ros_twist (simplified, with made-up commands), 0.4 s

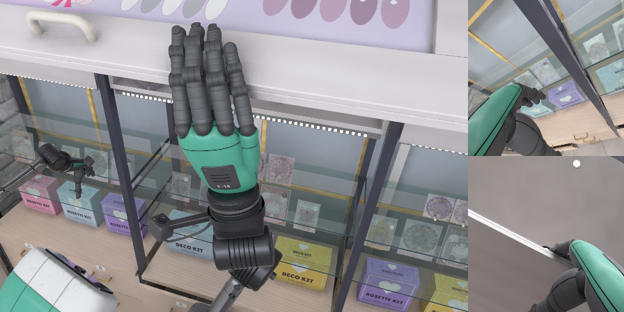R -19 -295 815, 71 8 70, -70 20 69, 91, tips 15 -6 125, 21 100 126, 4 100 125, -12 100 121, -28 104 102. L 576 223 116, 0 0 -100, -100 0 0, 96, tips 15 12 123, 21 -106 124, 4 -106 125, -13 -107 122, -28 -104 102. Camera -387 -349 965, 81 4 -59, 6 -100 1

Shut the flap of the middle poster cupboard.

right_twist: {linear: {x: 0.052, y: -0.013, z: -0.109}, angular: {x: 0.05, y: 0.21, z: 0.02}}
right_gripper: {position: 0.091}
right_thumb: {thumb_x: 0.000, thumb_y: 0.000, thumb_z: 0.000}
right_index: {index_x: 0.000, index_y: 0.000, index_z: 0.000}
right_middle: {middle_x: 0.000, middle_y: 0.000, middle_z: 0.000}
right_ring: {ring_x: 0.000, ring_y: 0.000, ring_z: 0.000}
right_little: {little_x: -0.002, little_y: -0.005, little_z: 0.001}
left_twist: {linear: {x: -0.010, y: 0.005, z: 0.003}, angular: {x: 0.00, y: -0.01, z: 0.00}}
left_gripper: {position: 0.096}
left_thumb: {thumb_x: 0.000, thumb_y: 0.000, thumb_z: 0.000}
left_index: {index_x: 0.000, index_y: 0.000, index_z: 0.000}
left_middle: {middle_x: 0.000, middle_y: 0.000, middle_z: 0.000}
left_ring: {ring_x: 0.000, ring_y: 0.000, ring_z: 0.000}
left_little: {little_x: 0.000, little_y: 0.000, little_z: 0.000}
